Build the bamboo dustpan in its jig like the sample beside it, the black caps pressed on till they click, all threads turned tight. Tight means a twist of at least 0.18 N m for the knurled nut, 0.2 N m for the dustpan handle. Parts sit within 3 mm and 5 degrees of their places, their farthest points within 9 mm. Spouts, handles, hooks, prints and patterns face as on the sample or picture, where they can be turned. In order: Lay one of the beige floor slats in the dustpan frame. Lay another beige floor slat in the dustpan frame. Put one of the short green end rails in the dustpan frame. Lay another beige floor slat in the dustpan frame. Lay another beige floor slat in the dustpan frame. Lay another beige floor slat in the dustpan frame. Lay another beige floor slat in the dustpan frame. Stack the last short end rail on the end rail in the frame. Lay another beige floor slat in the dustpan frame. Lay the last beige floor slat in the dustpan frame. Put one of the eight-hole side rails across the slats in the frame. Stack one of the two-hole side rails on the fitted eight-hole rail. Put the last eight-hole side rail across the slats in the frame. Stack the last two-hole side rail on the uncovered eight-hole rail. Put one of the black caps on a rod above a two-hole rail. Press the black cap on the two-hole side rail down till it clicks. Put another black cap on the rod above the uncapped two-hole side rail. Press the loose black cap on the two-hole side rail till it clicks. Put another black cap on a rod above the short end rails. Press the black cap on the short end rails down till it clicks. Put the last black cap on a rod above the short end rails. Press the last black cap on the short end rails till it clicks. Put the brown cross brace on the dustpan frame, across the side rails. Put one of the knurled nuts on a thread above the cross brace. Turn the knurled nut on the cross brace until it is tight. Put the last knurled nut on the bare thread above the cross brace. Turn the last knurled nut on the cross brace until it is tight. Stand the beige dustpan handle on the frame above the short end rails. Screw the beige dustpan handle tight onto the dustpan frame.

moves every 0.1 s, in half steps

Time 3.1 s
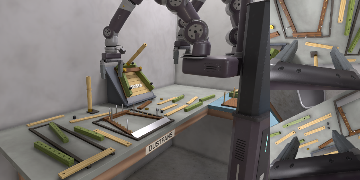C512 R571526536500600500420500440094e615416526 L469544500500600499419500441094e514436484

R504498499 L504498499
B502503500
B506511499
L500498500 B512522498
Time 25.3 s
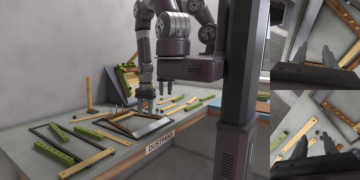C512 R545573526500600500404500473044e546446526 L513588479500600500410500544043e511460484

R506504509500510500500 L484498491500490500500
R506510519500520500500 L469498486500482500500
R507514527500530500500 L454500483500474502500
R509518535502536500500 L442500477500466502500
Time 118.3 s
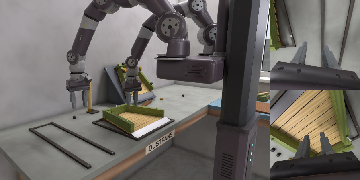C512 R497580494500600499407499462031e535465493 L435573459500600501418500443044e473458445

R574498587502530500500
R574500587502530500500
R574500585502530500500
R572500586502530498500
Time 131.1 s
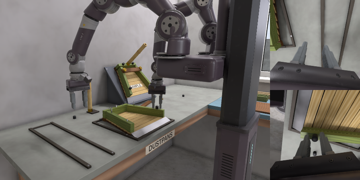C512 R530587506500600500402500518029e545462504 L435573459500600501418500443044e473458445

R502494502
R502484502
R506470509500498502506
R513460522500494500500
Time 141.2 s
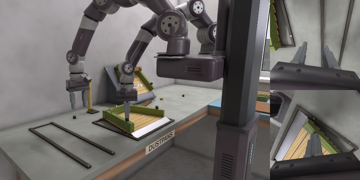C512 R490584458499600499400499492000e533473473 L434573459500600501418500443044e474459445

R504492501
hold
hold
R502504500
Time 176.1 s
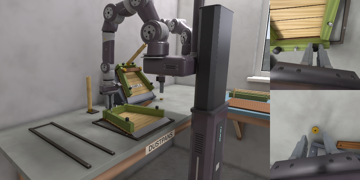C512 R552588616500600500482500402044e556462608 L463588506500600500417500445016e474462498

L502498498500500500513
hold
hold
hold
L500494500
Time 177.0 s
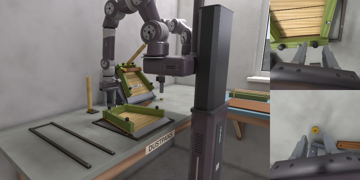C512 R552588616500600500482500402044e556462608 L464581506500600500416500445049e477455497

L545436524500518500500
L571458537500528500500
L585490548500534500500
L588514554500536498500
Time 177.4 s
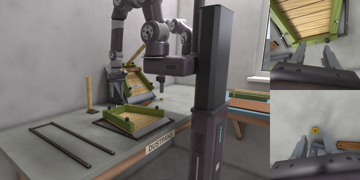C512 R553588616500600500482500402044e556462608 L476572513499600500408499461049e488447502

L583524559500538498500
L578524564500538498500
L573524571502538500500
L570524576502538500500
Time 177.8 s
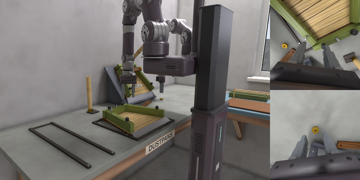C512 R552588616500600500482500402044e556462608 L491577527500600500401500486049e498451514

L565524579502538500500
L559526582502538500500
L556526585502538498500
L552524588502538498500
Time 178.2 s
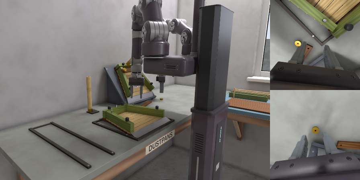C512 R553588616500600500482500402044e556462608 L503583543499600499401500513049e509458524

L548522588502538498500
L541522584502534500500
L533518573502528500500
L525514556502522500500
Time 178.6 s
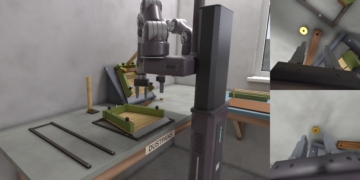C512 R553588616499600500482500402044e556462608 L511587561499600499407500536049e515466532

L516508538502516500500
L508506521502510500500
hold
hold
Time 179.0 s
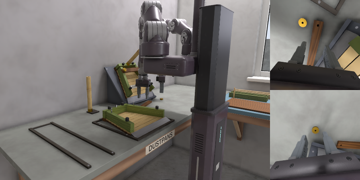C512 R553588616500600500482500402044e556462608 L514589566500600499410500543049e517469534

hold
L502498498
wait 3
L502504502
L503516505
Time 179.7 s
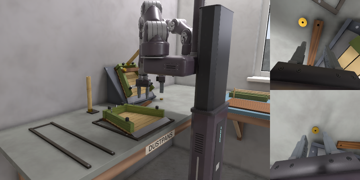C512 R553588616500600500482500402044e556462608 L514589566500600500410500543049e517470534

L506534511
L509548515
L506552509
L503546504
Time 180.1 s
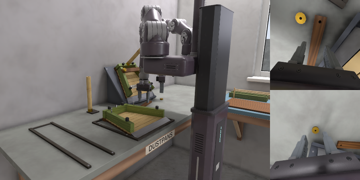C512 R553588616499600500482500402044e556462608 L515598569500600499410500543049e518479537

L500534500
L502520498
L502508498
hold
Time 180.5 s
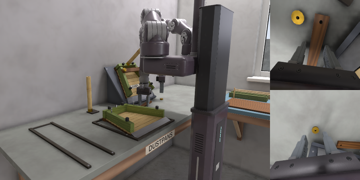C512 R553588616499600500482500402044e556462608 L515604569500600500410500543049e518484538

L500500498
hold
L499498496500500500460
L500496498500500500460
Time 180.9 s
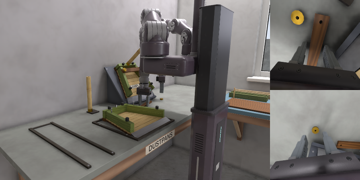C512 R553588616500600500482500402044e556462608 L515604569500600500410500543032e518484538

L500498498500500500468
hold
L500496498
L500486498
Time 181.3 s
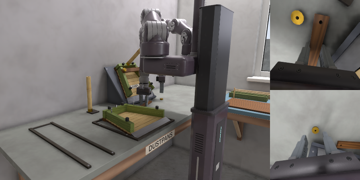C512 R553588616500600500482500402044e556462608 L515604569500600500410500543030e518484538

L502472498
L501448496
L499424496502500498500
L490408482502500498500
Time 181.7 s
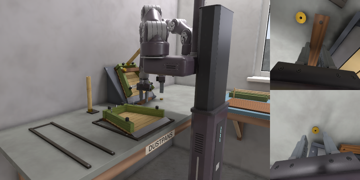C512 R553588616500600500482500402044e556462608 L515594569500600500410500543030e518475536

L482406463500504500500
L470420441500506500500
L458440423498508500500
L451462408498510500500
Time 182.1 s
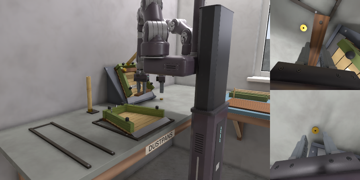C512 R553588616500600500482500402044e556462608 L510578559501600501412500547030e514457528

L448478402498512500500
L447488398498512500500
L447490398498512502500
L449492398498512502500
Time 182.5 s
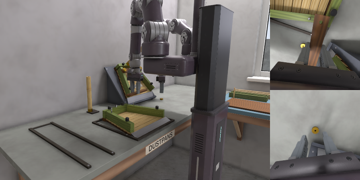C512 R553588616500600500482500402044e556462608 L499575539501600501416500554030e506450519

L449492398498510500500
L447490398498510500500e452486444
L447492398498512500500e453488440
L449496400498512502500e458494433
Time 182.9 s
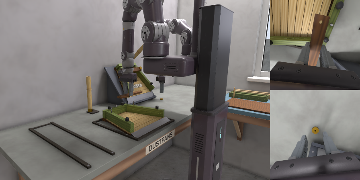C512 R553588616500600500482500402044e556462608 L489573519501600500421501561030e496447507

L451502406500510502500
L460516422500508500500e475518438
Re500500502 L471526445500506498500e493530442
Re499500504 L484526469500504500500e501530463
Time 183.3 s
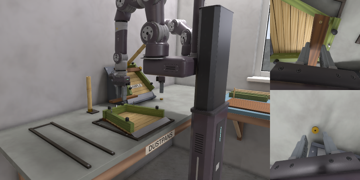C512 R552588616500600500482500402044e556462608 L480576504501600500424501565030e491450495

Re499500504 L495520483e496522491
L499512494
hold
hold
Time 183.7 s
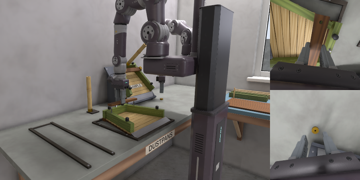C512 R552588616500600500482500402044e556462608 L480579502500600500425500566030e490453494

hold
R501506496 L501504496
R501518496 L499512496
R501536496 L500516498
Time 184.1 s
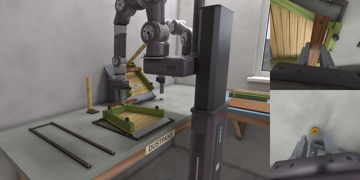C512 R553590615499600500482500402044e556464609 L479580502500600500425500566030e489454494

R499550496502502500500 L500518498
R499552496 L502524498
R502546498 L502530498500500502500e482528514
R502532498 L502526498
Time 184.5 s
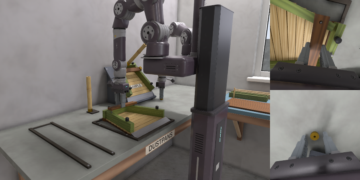C512 R552600615500600501481501402044e555474611 L480585502500600500425500566030e487459496

R502520498 L500520498
Re502510489
hold
R500496498500500500500 L504500497
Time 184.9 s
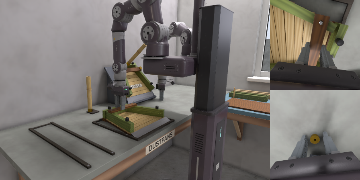C512 R553603615500600501482501402044e555477610 L480588501500600500425500566030e485461497

R500498498
hold
hold
hold
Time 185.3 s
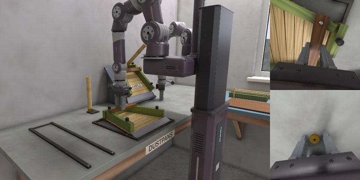C512 R552603615500600501481500402044e555477610 L479588502500600500425500566030e485461497

hold
hold
R501498496 L502502498
hold
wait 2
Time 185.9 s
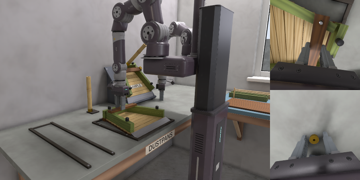C512 R552603615500600501481500402044e555477610 L479588502500600500425500566030e486461497

R500498498500500500460 L502502498500500500513
R500498498500500500460
R500498498500500500476 L504500497
hold
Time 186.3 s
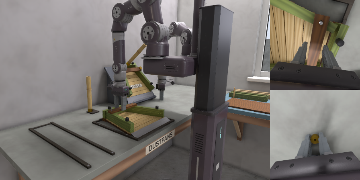C512 R552603615500600500481500402024e555477610 L479589502500600500425500566043e485461497

R502492500 L502492498
R502480500 L500480498
R502456498 L493458493500496500500
R499430496e508434478 L482438483500490500500e520446459
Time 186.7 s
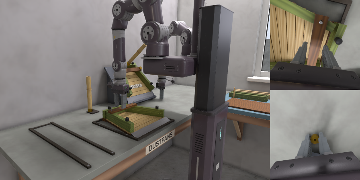C512 R552599615500600501481500402024e555472609 L479584501500600500424500565043e486457496

R499408496 L463424469502482500500
R500394490 L446420456500474500500
R495392475 L433422448500470500500
R486404452498500498500 L426430443500466500500
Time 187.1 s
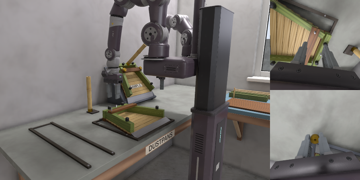C512 R552579613499600501481501402024e558453601 L469569494500600501415499552043e489445484

R477426427 L423432442500464500500
R473454405 L423432440498464498500e486460462
R470478392 L423432440498464498500
R466488391 L423434442498464500500
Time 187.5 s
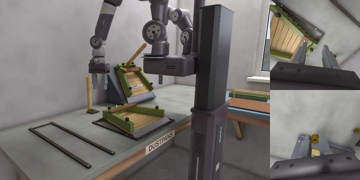C512 R547568595500600501481501402024e550442590 L453554482500600501404500529043e487436475

R462494391 L425436442498464500500
R458492394 L425432442498466500500
R457492394 L432438446498468500500
R451492398 L444448456498474500500
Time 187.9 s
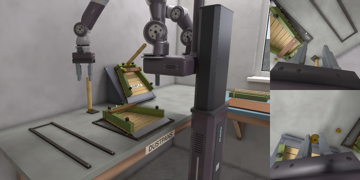C512 R538567573500600501481501402024e537440573 L438542471500600501400500505043e485433469

R446494401498500500500 L459460467498480500500
R440494404 L473474479500486500500
R437492409 L487484488
R433492411
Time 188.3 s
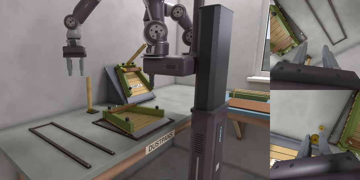C512 R525565553501600500481501402024e528439552 L431536466500600501400500494043e484432467

R430492414
R426494417500500502500
R423496421
R419498422
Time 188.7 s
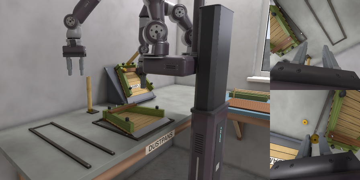C512 R510564535500600501481501402024e525439536 L431536465500600500400500494043e484432467

R429508431 L502498500
R444524444
R464530462
R482528481
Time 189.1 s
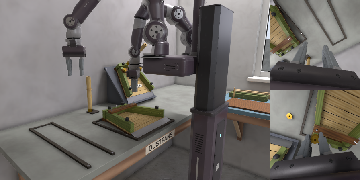C512 R498568524501600501481501402024e521445528 L431536465500600500400500494043e484432467

R495518495
R502508500
hold
hold
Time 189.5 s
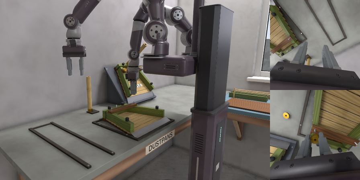C512 R497571523500600500481500402024e520447527 L431536465500600500400500494043e484432467

hold
hold
L504498501
R504500501 L505496503
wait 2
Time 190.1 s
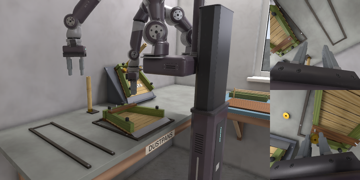C512 R497571523500600500481500402024e520448527 L431535466500600500400500494043e484432467

hold
R502508502
R502520502
R502534502
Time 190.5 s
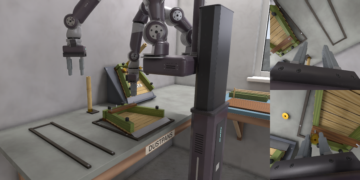C512 R497574523500600500481500402024e519450527 L431535466500600500400500494043e484432467

R502540502
R502536502
R504524501
R504516499
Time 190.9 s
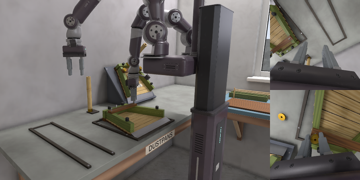C512 R497581523500600500481500402024e516456527 L431535466500600500400500494043e484432467

R504512499
R502506500
hold
hold
R502502502
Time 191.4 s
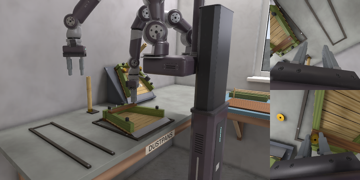C512 R497582523500600500481500402024e515458527 L431535466500600500400500494043e484432467

R502508500
R502510500
R502508500500506500500
R502504502500538500500
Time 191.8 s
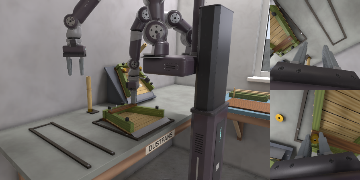C512 R497584523500600500480500402024e514460527 L431535466500600500400500494043e484432467

R502500502500576500500
R502500502502596500500
R502500502502600500500
R502500502502600502500
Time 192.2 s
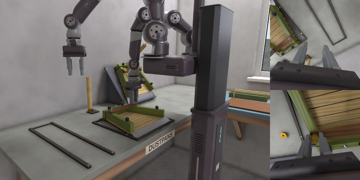C512 R497584523500600500428500431024e514460527 L431535466500600500400500494043e484432467

R502500502502600502500
R502500502500600500500
R502500502500602500500 L502498502
R504500501502602500500
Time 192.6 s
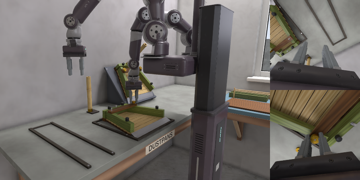C512 R497584523500600500400500496024e514460527 L431535466500600500400500494043e484432467

R504500501502600500500
R504500501502600500500
R504500501500600500500
R504500501502600500500
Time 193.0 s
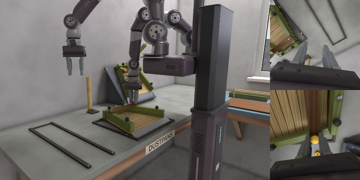C512 R497584523500600500422500563024e514460527 L431536466500600500400500494043e484432467

R504500501502594500500
R504498501500560500500
R504498501500524500500
hold
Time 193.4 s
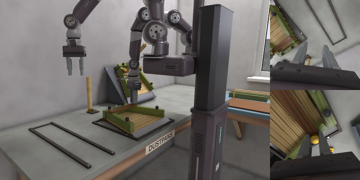C512 R497584523500600500457500590024e514460527 L431536466500600500400500494043e484432467

hold
R504500499500500500511
hold
hold
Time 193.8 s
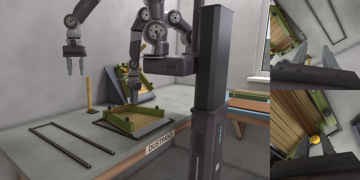C512 R497585523500600500458500591035e514460527 L431535466500600500400500494043e484432467

R500498500
R500498502500492500500
R502498502500454500500
R502498500500412500500
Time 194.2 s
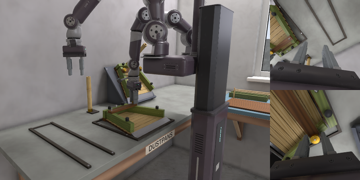C512 R497585523500600500446500584035e514460527 L431536466500600500400500494043e484432467

R502498500498390502500
R502498500498386500500
R504498501498386500500
R502498500500386500500
